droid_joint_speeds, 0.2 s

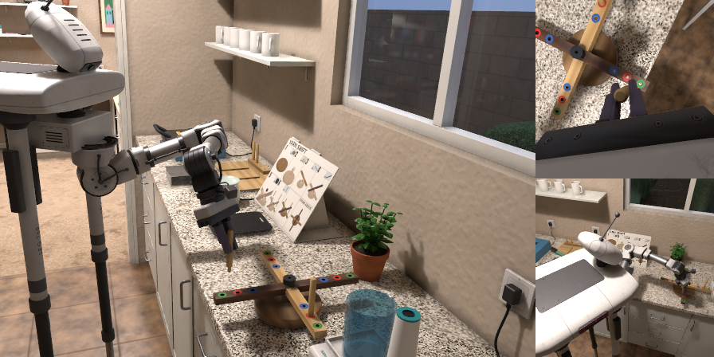R joints -41 105 79 119 94 79 -62, 714 -181 1077, 42 -15 -90, -34 -94 0, 14. Torso joints 670. Base. Camera 1032 -1201 1626, -21 92 -33, 97 23 4

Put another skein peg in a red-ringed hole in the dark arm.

[0.05, -0.12, 0.26, 0.06, 0.25, -0.13, -0.13, 1.00, 0.000, 0.000, 0.000, 0.00]
